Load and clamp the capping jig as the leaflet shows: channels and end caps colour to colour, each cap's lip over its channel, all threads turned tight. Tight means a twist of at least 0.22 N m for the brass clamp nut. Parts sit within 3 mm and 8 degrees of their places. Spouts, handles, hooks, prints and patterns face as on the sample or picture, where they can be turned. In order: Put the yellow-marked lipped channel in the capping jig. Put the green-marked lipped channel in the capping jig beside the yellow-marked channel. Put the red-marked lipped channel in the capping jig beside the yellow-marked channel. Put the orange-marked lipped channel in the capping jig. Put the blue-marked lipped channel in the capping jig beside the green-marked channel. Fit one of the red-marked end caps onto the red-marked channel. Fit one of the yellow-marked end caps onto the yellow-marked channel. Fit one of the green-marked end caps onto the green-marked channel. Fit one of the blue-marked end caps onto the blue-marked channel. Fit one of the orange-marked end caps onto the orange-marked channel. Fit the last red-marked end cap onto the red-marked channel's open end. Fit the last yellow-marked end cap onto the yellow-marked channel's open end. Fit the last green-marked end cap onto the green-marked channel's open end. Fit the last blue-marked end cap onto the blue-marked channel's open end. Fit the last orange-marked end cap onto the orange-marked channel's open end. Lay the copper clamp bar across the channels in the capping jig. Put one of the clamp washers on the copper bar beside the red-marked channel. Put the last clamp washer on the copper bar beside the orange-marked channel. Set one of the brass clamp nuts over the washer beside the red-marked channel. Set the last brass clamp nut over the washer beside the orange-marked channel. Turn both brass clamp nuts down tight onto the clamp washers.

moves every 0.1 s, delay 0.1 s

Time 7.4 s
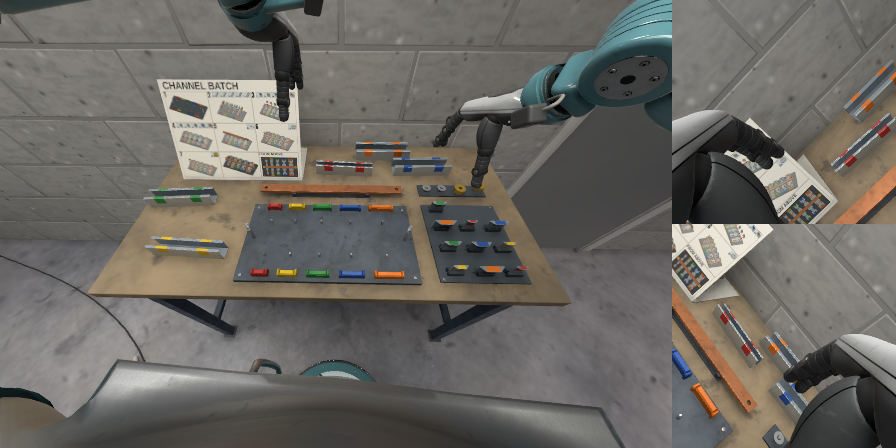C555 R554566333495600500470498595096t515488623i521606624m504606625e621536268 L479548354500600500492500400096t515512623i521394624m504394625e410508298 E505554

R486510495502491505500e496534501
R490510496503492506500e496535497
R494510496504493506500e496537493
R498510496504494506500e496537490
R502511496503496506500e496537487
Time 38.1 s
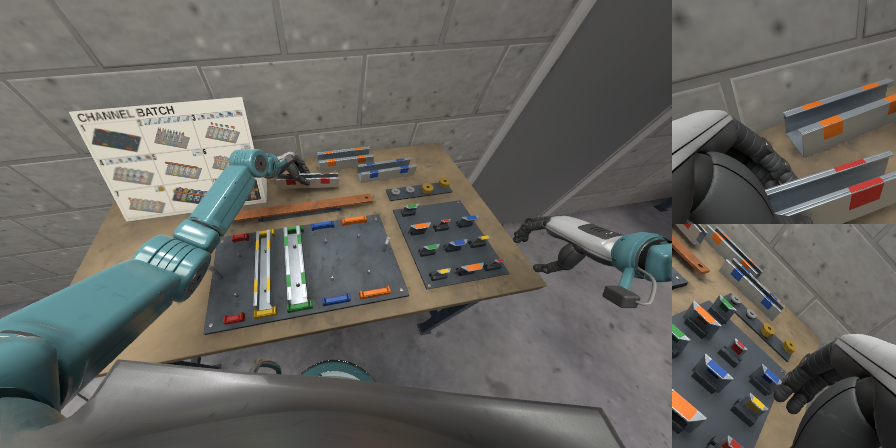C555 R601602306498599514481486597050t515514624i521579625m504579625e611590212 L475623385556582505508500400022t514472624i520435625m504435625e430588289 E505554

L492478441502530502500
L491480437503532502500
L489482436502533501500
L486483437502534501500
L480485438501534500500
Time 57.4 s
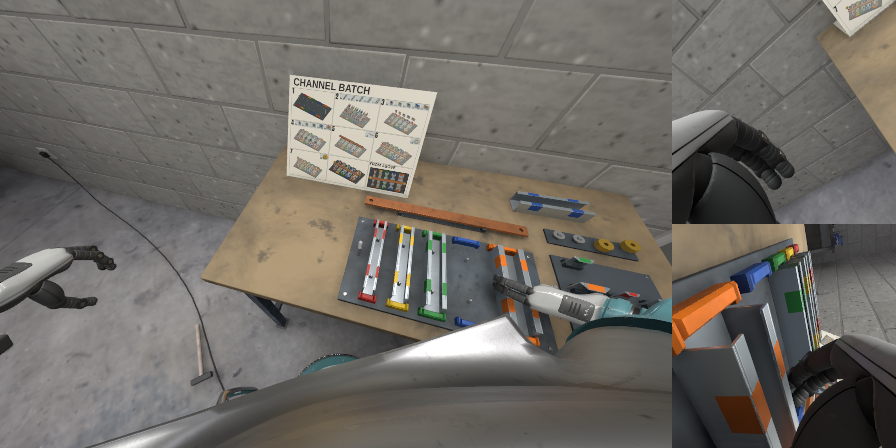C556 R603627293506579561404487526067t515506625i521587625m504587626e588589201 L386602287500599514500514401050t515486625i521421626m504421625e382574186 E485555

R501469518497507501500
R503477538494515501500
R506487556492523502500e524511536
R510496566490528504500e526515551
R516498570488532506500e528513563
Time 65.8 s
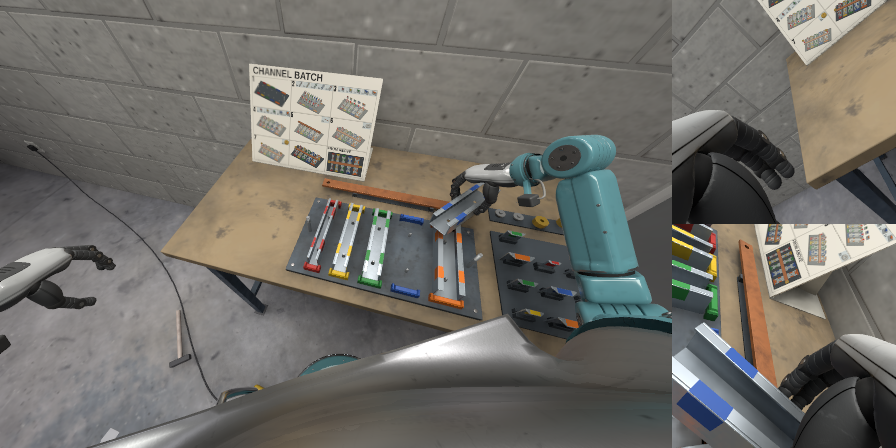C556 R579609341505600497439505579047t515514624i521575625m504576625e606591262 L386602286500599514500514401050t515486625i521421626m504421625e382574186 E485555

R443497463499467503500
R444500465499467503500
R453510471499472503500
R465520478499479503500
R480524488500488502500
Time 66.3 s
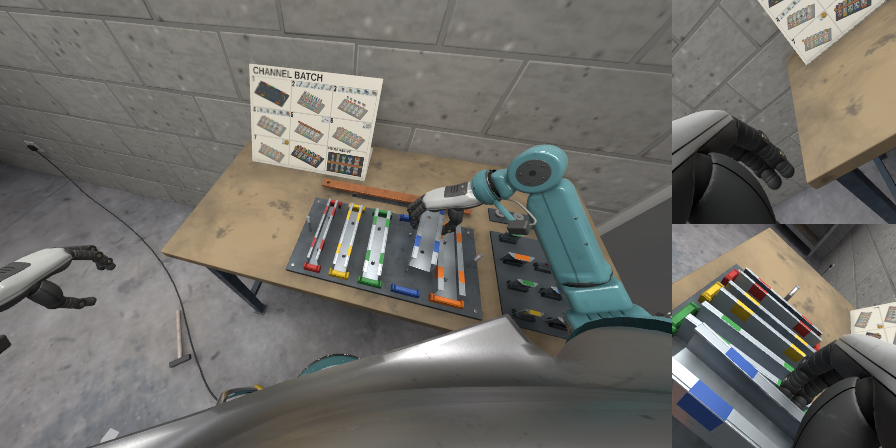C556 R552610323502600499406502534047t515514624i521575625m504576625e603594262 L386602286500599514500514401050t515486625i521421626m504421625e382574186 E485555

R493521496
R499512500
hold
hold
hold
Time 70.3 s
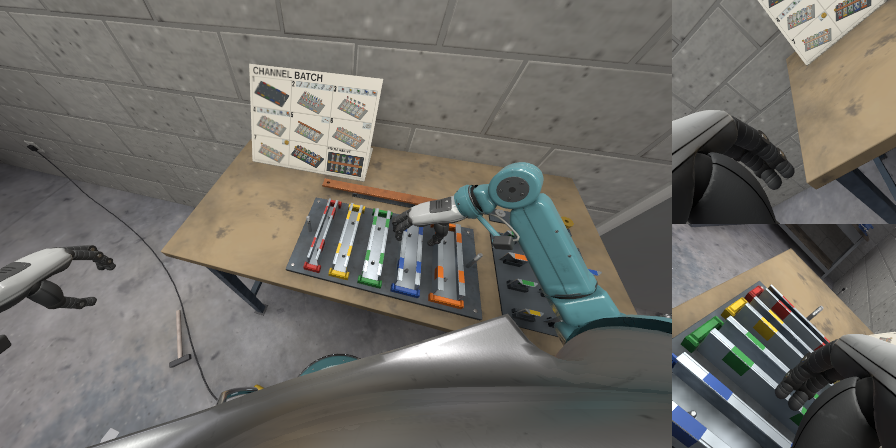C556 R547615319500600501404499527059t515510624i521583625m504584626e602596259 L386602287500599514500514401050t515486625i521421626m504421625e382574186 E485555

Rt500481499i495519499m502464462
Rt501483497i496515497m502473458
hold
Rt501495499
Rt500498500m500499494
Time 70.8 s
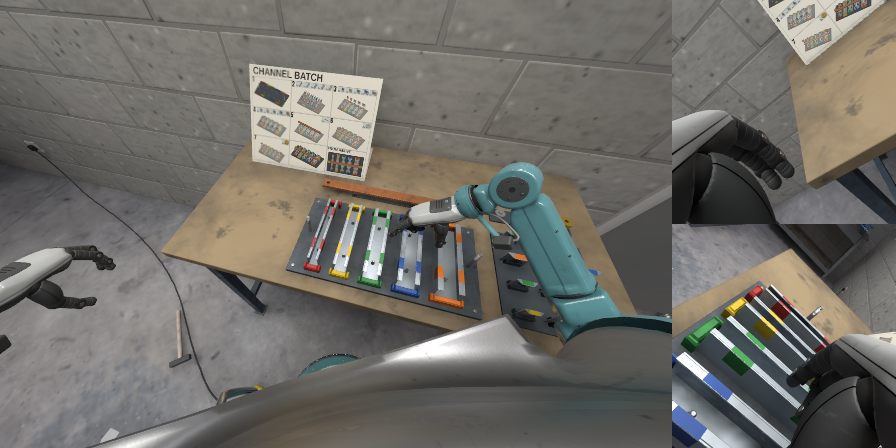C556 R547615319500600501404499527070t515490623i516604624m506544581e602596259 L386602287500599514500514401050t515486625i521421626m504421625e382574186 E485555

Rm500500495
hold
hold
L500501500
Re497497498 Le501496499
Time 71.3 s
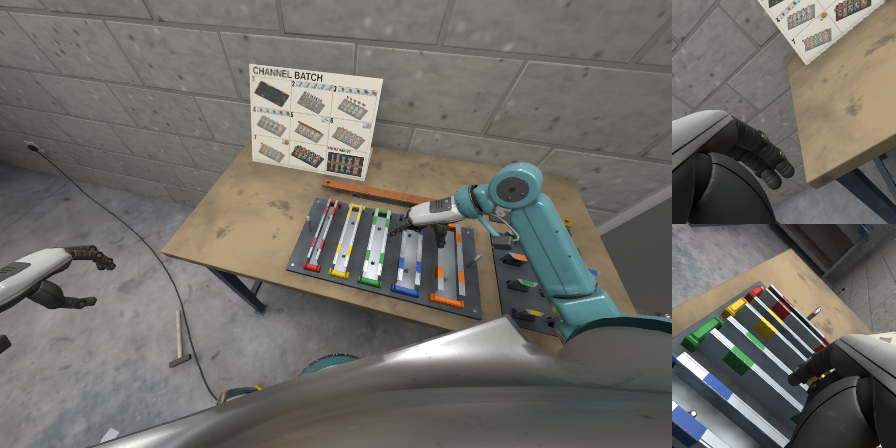C556 R547615319500600501404499527072t515488623i516605624m506544574e602596259 L386602287500599514500514401050t515486625i521421626m504421625e382574186 E485555

R500501501e496493495 Le503493498
Re496489493 Le504490498
Re496487492 Le504490498
Re496485492 Le505488498
Re496484492 Le505487498
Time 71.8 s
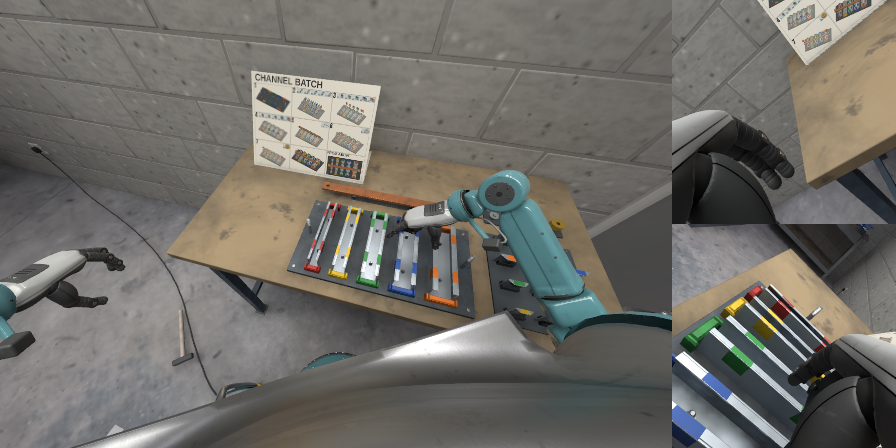C556 R546621322499600501404499527072t515488623i516605624m506544574e599599259 L386609289500599514500514401050t515485625i521421626m504421625e383577187 E485555

Re496483492 Le505487498
R500500500e496483492 Le506487499
Re496483493 Le506488499
Re496484494 Le506489499
Re497486495 Le505490500
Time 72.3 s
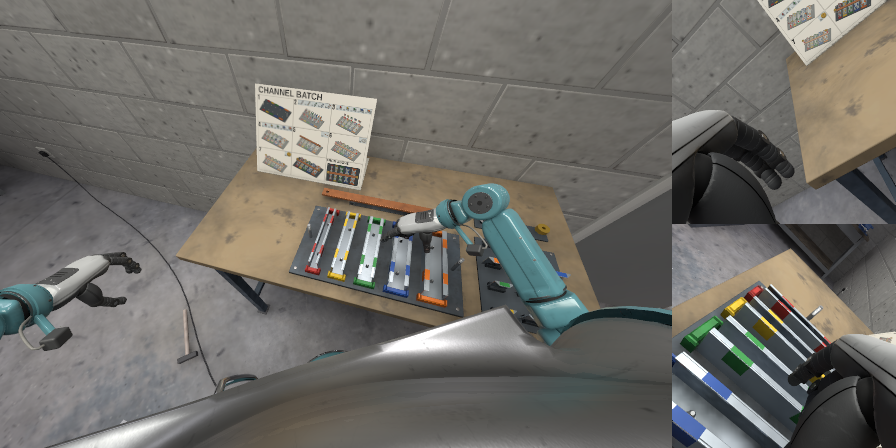C556 R545632325499600501404499527072t515488623i515605624m506544574e597601258 L385620292500599514500514401050t515485625i521421626m504421625e385580190 E485555

R500499500e497488496 L500500500e504491500
Re498491497 L500499500e503493500
Le502496500
hold
hold
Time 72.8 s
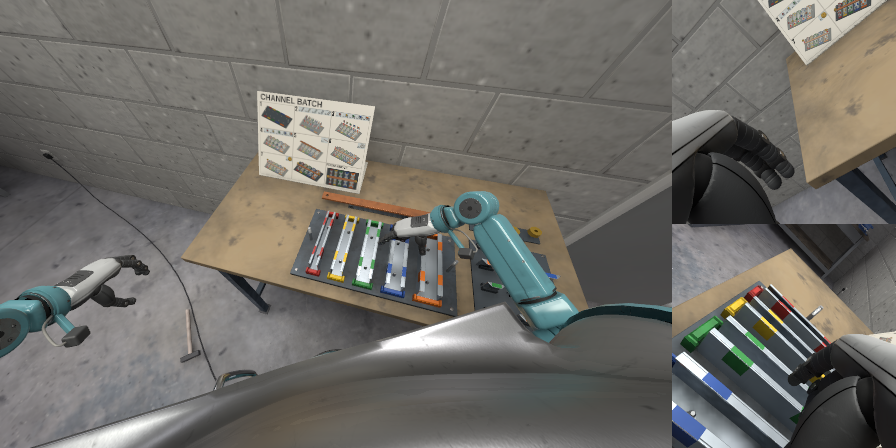C556 R545638326500600501404499527072t515488623i515605624m506544574e595601257 L384625293500599514500514401050t515486625i521421626m504421625e386582191 E485555

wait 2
R500499500
hold
R506500497500503500500t500505502i500488502
R516500492500508500500t500511501i500483499
R528500485500513501500t500511501i500484496
R538500480500518501500t500511500i500488489
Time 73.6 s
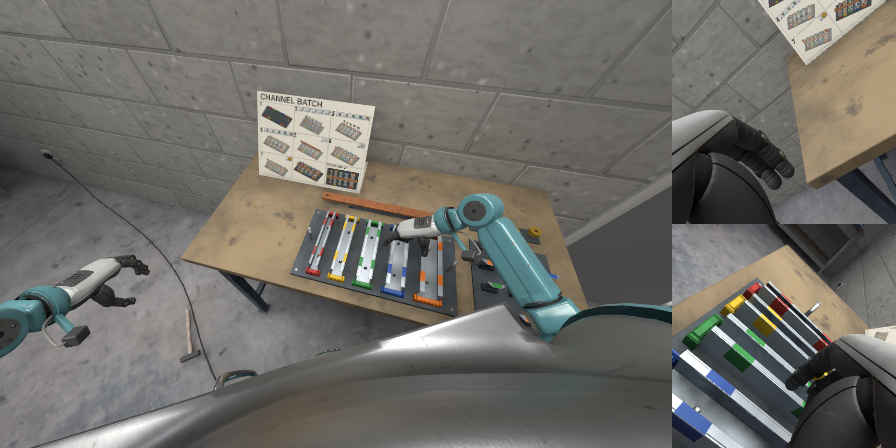C556 R548638325500600501405499532062t515492624i515595625m506544574e596601254 L384625293500599514500514401050t515486625i521421626m504421625e387582191 E485555

R544500476500522501500t500509495i500488484
R548500474501523501500t500511489i501489487e500492444
R550500474501524501500t500513483i501490493
R550501474501524501500t500511486i501490499
R550501474501524500500t501511491i501490500
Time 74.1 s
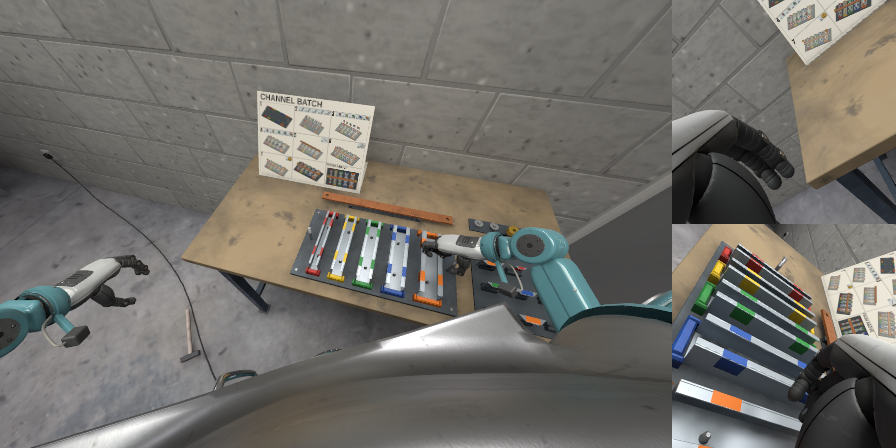C556 R571637313497600502424496565034t516511615i516575608m506544574e599596228 L384625293500599514500514401050t515486625i521421626m504421625e386582191 E485555

R550502473501524500500t501510497i500495500
R550502473501525501500t502511499i501496500
R550503474501525501500t500500499i500498499
R550503474501524500500t500501499i501494498m500500498e490485473
R550503474501524500500t500498500i500499500m500500501e493485477
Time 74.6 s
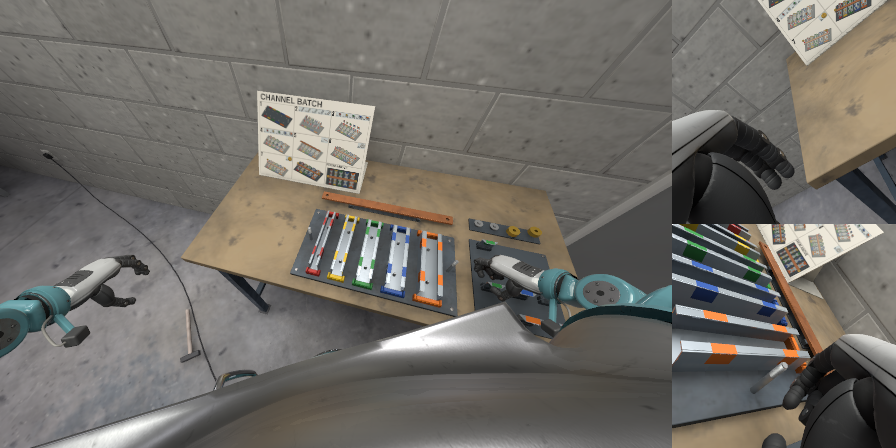C556 R597638299497600506460493591014t517525606i518566608m506544574e591590207 L384625293500599514500514401050t515486625i521421626m504421625e386582191 E485555

R550504474501524500500t501503500m500500501
R549504474501524500500t501504501
R549504474501524499500t501505500
R549505474501524499500t500503499i501496498m500500499
R545505476501523499500t500502500i500501500m500501500
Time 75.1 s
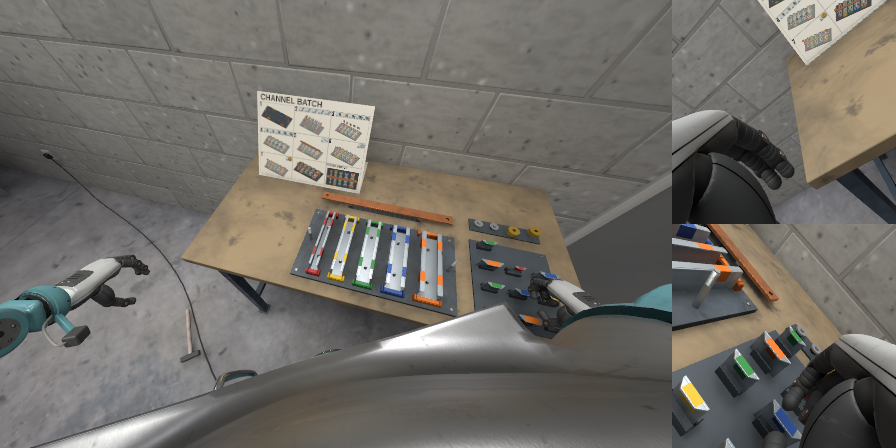C556 R623640286500600509502491600012t518527607i518565608m506543574e587586198 L384625293500599514500514401050t515486625i521421626m504421625e386582191 E485555

R539506479501520499500i500501500m500501500
R529508485501514499500m500500501
R516512492500508499500
R506511497
R501506499500501500500
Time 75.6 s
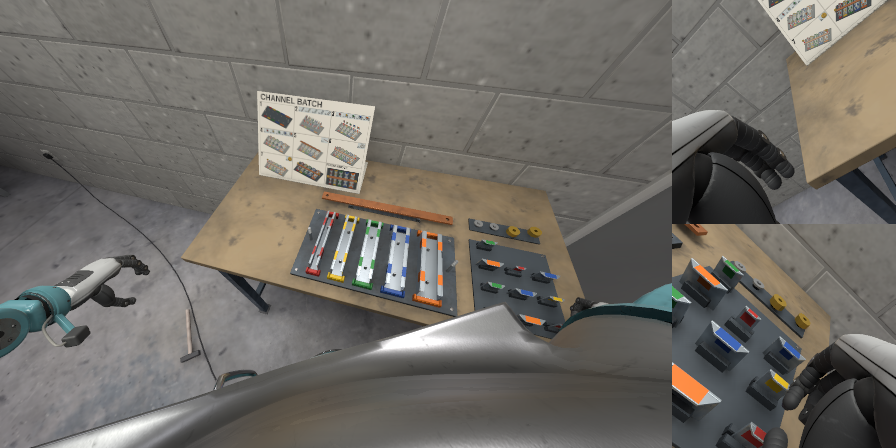C556 R641644276503599510532490594010t518529607i518565608m506544575e584587199 L384625293500599514500514401050t515486625i521421626m504421625e386582191 E485555

R500501500
hold
hold
R501511501t500505500i500495500
R501521502500501500500
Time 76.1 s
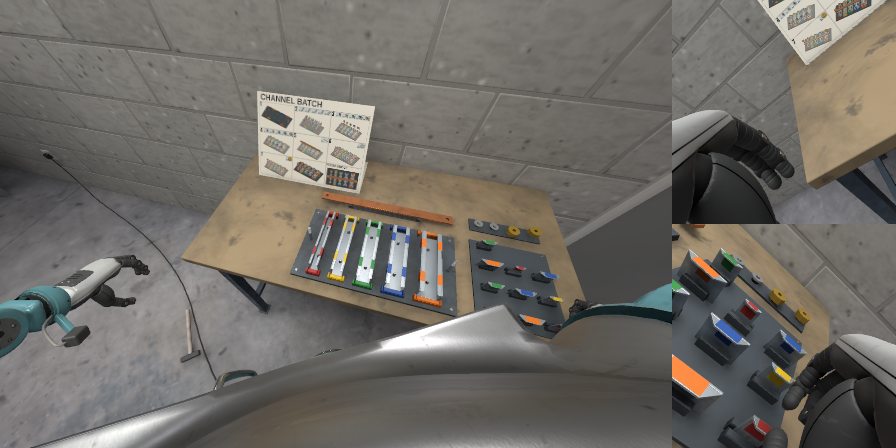C556 R642646276503599510533490594010t518529607i518565608m506544575e584588199 L384625293500599514500514401050t515486625i521421626m504421625e386582191 E485555

R501522502
R500515501i501495500
R500508501i501495500
Rt500501500i501495500
R501501501t500502500i500495500
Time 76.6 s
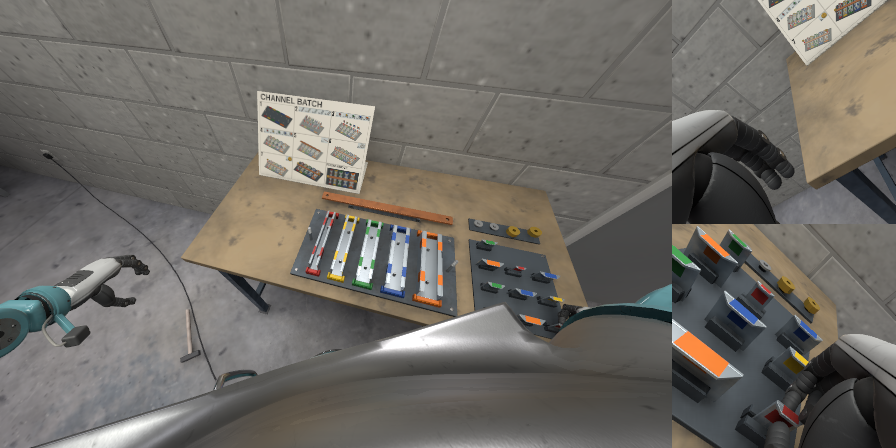C556 R642654277504599510533489594001t518535607i519557608m506543574e584591202 L384625293500599514500514401050t515486625i521421626m504421625e387582191 E485555

R501501501t500503500i500495500
R500501501t500503500i500495500
R500501501t500503500i500501500
Rt500504500
Rt500500499i500498499
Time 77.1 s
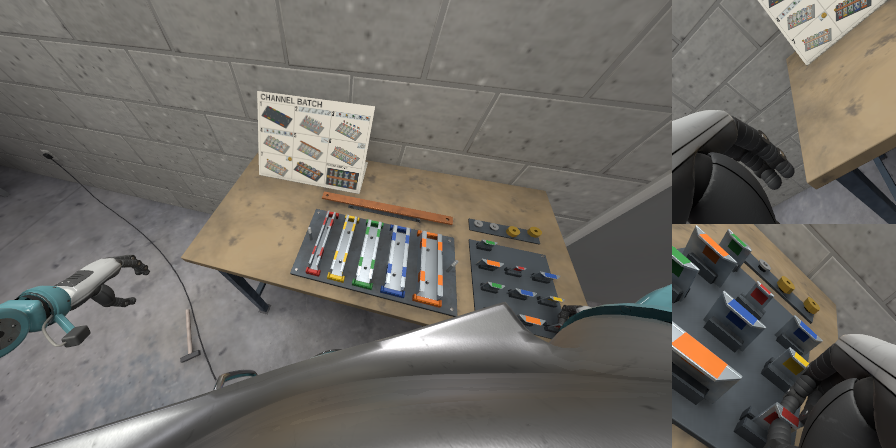C556 R642654277504599510533490594000t518538607i519554608m506543574e584591203 L384625293500599514500514401050t515486625i521421626m504421625e387582191 E485555

Rt500501498i501495498m500500499
Rt500501498m500500497
Rm500500497
Rt500503499m500500497
Rm500500497
R500492500m500500497
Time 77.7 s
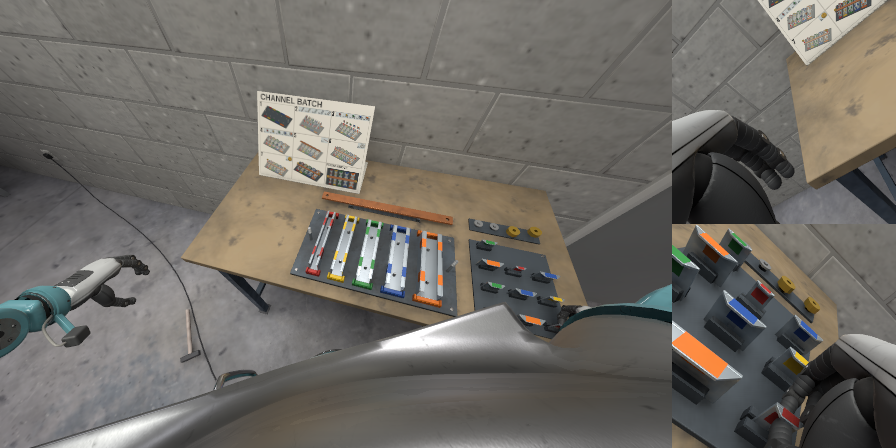C556 R642654277503599510533490594000t517538606i519552608m506543571e584591203 L384625293500599514500514401050t515486625i521421626m504421625e386582191 E485555

R500479500t501502499m500500497
R500468500e501492492
R499462501e502491492
R495461509498500500500
R487463520496500501500
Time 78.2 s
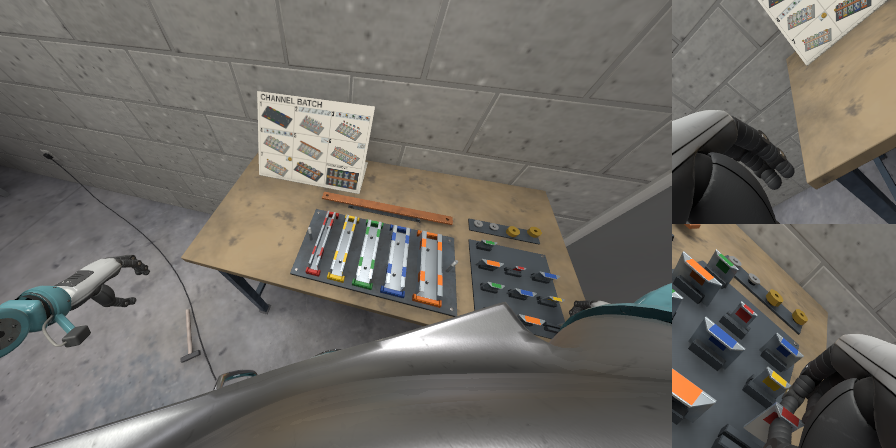C556 R642643278504599510533490594000t518538606i519552608m506544567e584588200 L384625293500599514500514401050t515486625i521421626m504421625e386582191 E485555

R478468534494500503500
R470476546492500504500
R465481553490500504500
R463483555490500505500
R462484555490501505500
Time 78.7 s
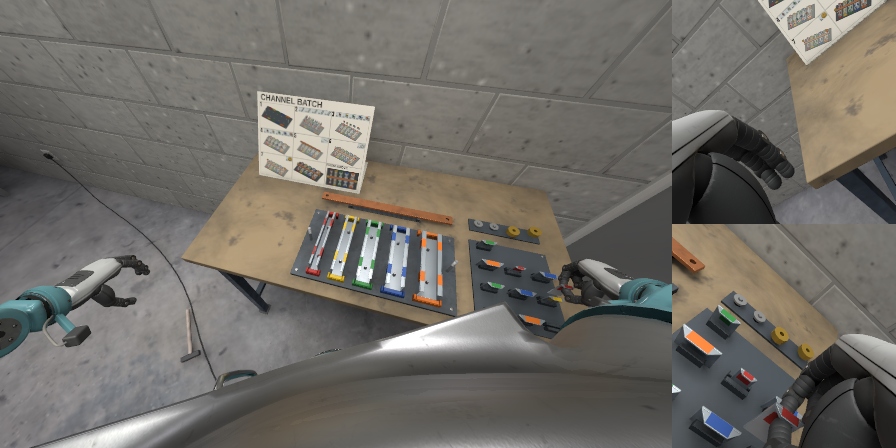C556 R629628296499600497533503594000t518538606i519552608m506543567e595589209 L384625293500599514500514401050t515486625i521421626m504421625e386582191 E485555

R461485554491501504500
R459486551492500503500
R455489548493500503500
R451491545495500503500
R448493542e496505556
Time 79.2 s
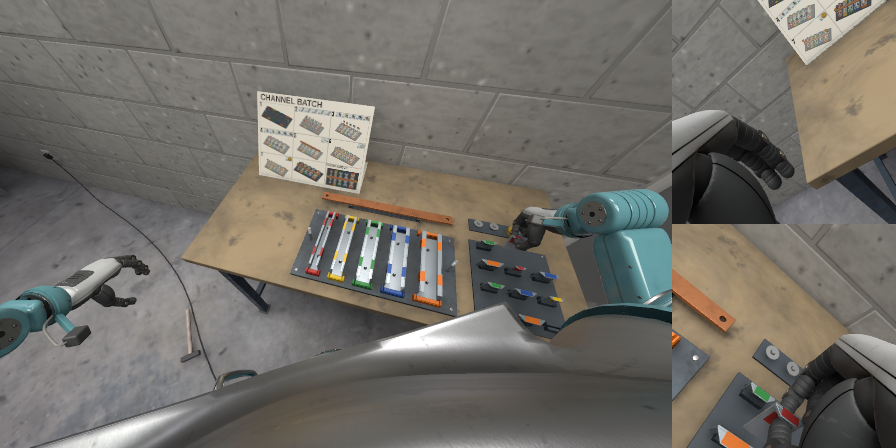C556 R608620322493598481533520592000t518538606i519552608m506543567e608591240 L384625293500599514500514401050t515486625i521421626m504421625e386582191 E485555

R445496538e487507551
R442498534
R440500531502500500500
R439503528504500499500
R437504525505499499500
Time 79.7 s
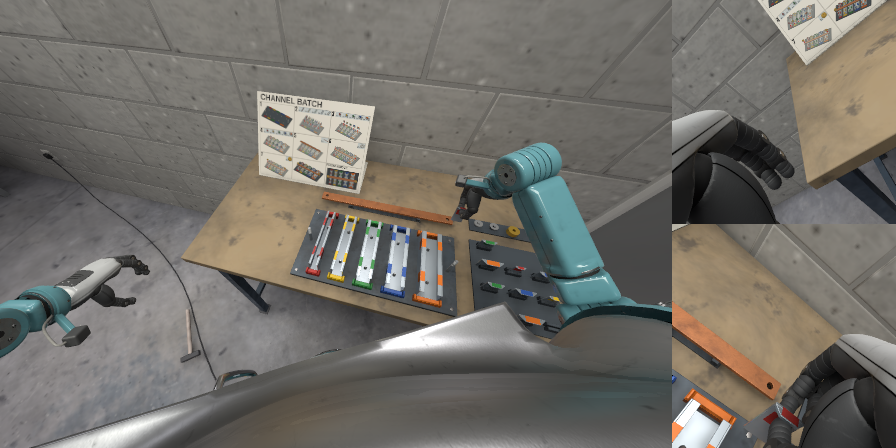C556 R579618341492598480534522592000t518538606i519552608m506543567e601594267 L384625293500599514500514401050t515485625i521421626m504421625e386582191 E485555

R436505523506499498500
R436506521506500498500
R435507518507500498500
R435508517508500498500
R435508517508499497500
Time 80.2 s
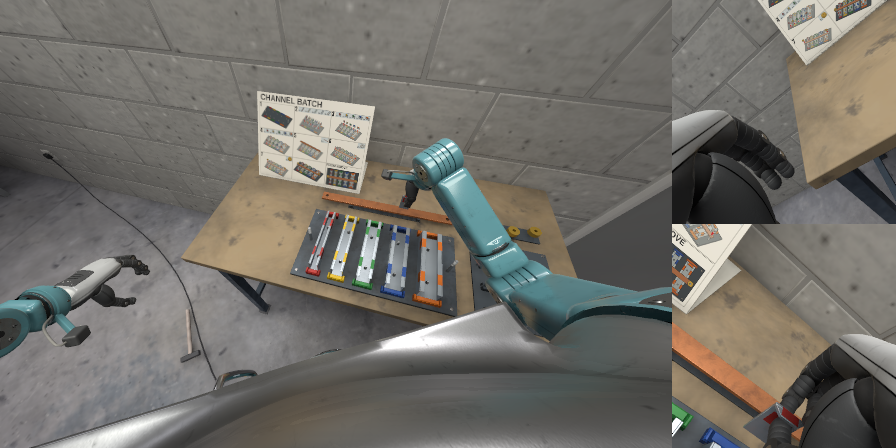C556 R546621354496599490534511593000t518538606i519552608m506543567e581599282 L384625293500599514500514401050t515486625i521421626m504421625e386582191 E485555

R435508517508499497500
R435508516508500497500
R436509516508500498500
R437511516508500498500
R449519513506500498500
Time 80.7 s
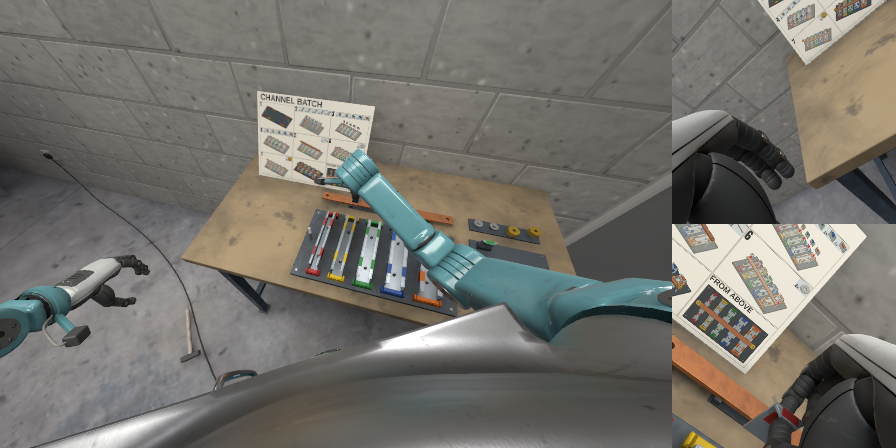C556 R512626363502600503534496594000t518538606i519552608m506543567e555599290 L384625293500599514500514401050t515486625i521421626m504421625e386582191 E485555

R467531508504499499500e476495502
R485535504
R497530502501500501500
R500520500
R501511499
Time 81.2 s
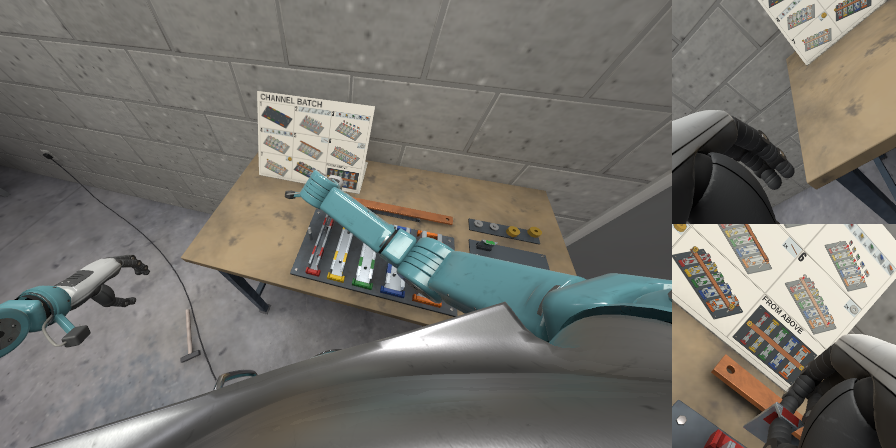C556 R497639367504599510533490594000t518538606i519552608m506543567e542596291 L384625293500599514500514401050t515486625i521421626m504421625e386582191 E485555

R501505500500500500500
hold
hold
hold
R500505498501500499500
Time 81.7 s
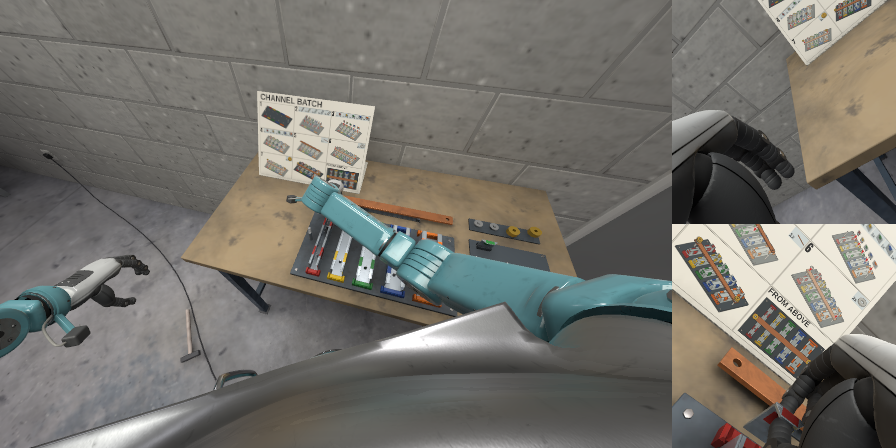C556 R497642367503599510533489594000t518538606i519552608m506543567e542597290 L384625293500599514500514401050t515486625i521421626m504421625e386582191 E485555

R500510497502499499500
R500513496
R500513497
R500513499
R500513500
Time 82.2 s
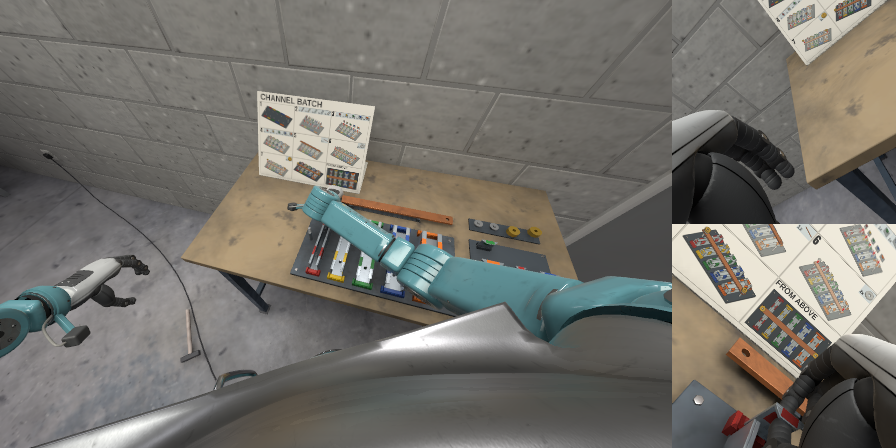C556 R497647366504599512533487594000t518538606i519552608m506543567e542598289 L384625293500599514500514401050t515486625i521421626m504421625e386582191 E485555

R500512500501500500500
R500510500502500500500
R500507499
hold
R500501500
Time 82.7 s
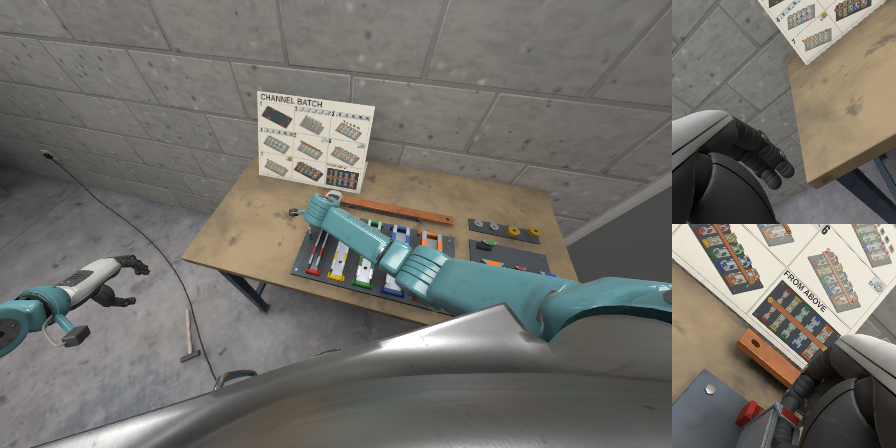C556 R497652366504599513533486593000t518538606i519552608m506543567e541598288 L384625293500599514500514401050t515486625i521421626m504421625e386582191 E485555

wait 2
R500501499t500501499i500499499
Rt500501500i500499500
R500500498t500499500i500501500
R499499497t500498500i500502500
R499499496t500497500i500502500
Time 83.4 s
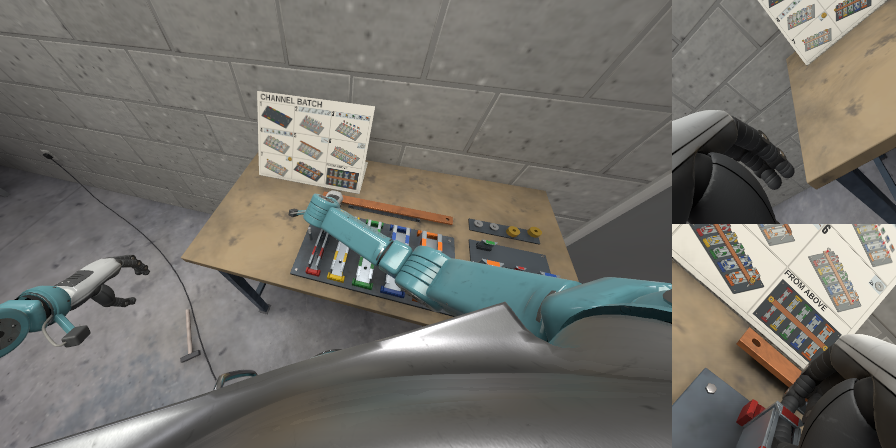C556 R497652366504599513533486593000t518538606i519553608m506543567e541598288 L384625293500599514500514401050t515486625i521421626m504421625e386582191 E485555

R499497496t500495501i500502499
R499493497t499491502i499507499m500500503
R499490498t499491502i499507498m500500505
R499492499t499492502i499506499m500500506
Rt499495500i500502500
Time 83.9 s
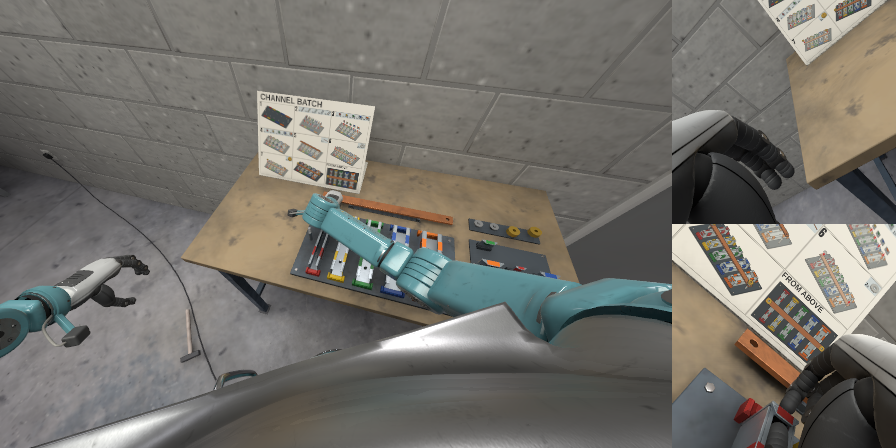C556 R496650365504599513533486593006t518531607i518560607m506543569e542599287 L384625293500599514500514401050t515485625i521421626m504421625e386582191 E485555

Rt499497499i500499501
Rt499499499m500500501
Rt500503499m500500501
Rt501505500
Rt501505499
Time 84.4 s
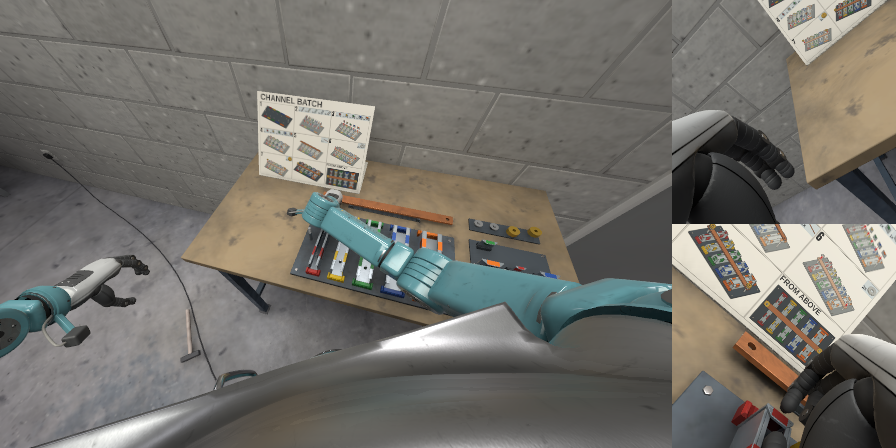C556 R496649365504599513533486593011t517527607i518562608m506543573e542599287 L384625293500599514500514401050t515486625i521421626m504421625e386582191 E485555

Rt500504499
Rt500502500
hold
hold
R500495500t500498500i500502500
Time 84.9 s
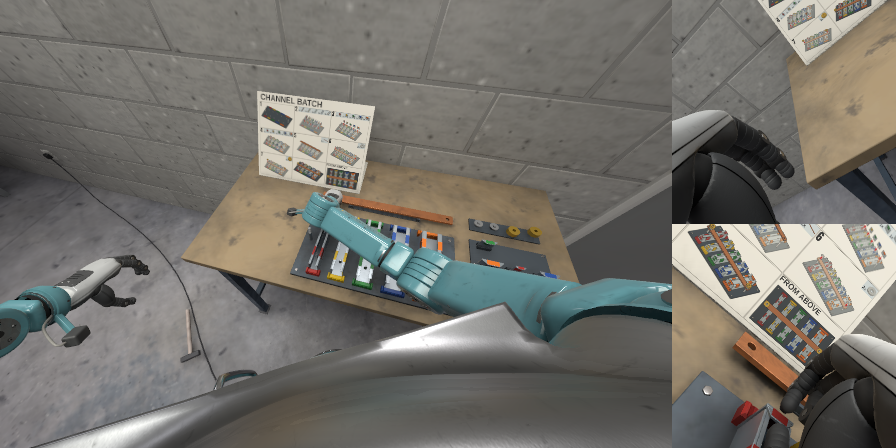C556 R496649365504599514533486593005t518533606i518562608m506543574e542599287 L384625293500599514500514401050t515486625i521421626m504421625e386582191 E485555

R501489500t500495500i499504500
R502480500
R506473497t500497500e511500503
R522474490498498502500e529506499
R539481482496496504500e548510492
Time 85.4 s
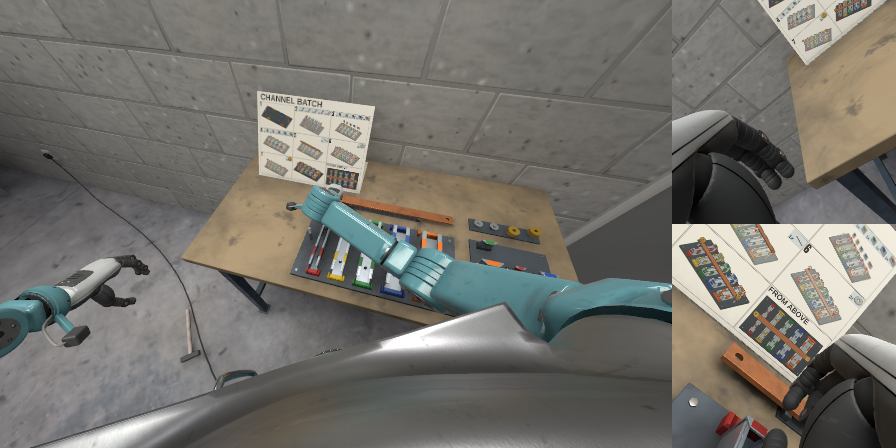C556 R497641364504599514533486593011t518528606i517565608m506543574e545599287 L384625293500599514500514401050t515486625i521421626m504421625e387582191 E485555

R552488476495496505500e559510485
R557491474495495505500
R559493472494495505500
R559494472494495505500
R559494471494496505500
